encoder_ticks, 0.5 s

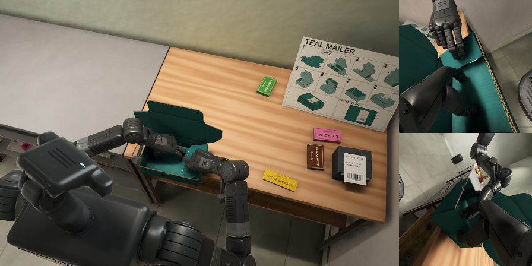R joints 3 29 -4 119 73 -78 -80, 369 -155 836, 41 23 -88, -11 97 20, 46, tips 15 19 125, 24 82 126, 6 77 125, -9 41 65, -21 39 59. L joints 38 21 -57 104 51 -68 -15, 381 -30 797, 1 0 -100, -26 97 0, 71, tips 15 -5 125, 23 -91 126, 6 -92 125, -9 -40 65, -21 -39 58. Torso joints 296. Base. Camera -88 -335 1969, 45 16 -88, 28 -96 -4
2078,2373,2001,3400,2880,1164,1137,46,15,19,125,24,82,126,6,77,125,-9,41,65,-21,39,59,2480,2292,1402,3228,2633,1270,1874,71,15,-5,125,23,-91,126,6,-92,125,-9,-40,65,-21,-39,58,296,0,0,2048

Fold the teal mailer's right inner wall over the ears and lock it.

2119,2372,1894,3469,2620,1120,1304,33,15,26,124,23,74,125,6,71,124,-10,41,63,-21,39,57,2465,2298,1401,3218,2633,1290,1858,76,15,-2,124,23,-93,126,6,-93,125,-9,-40,65,-21,-39,58,296,0,0,2048
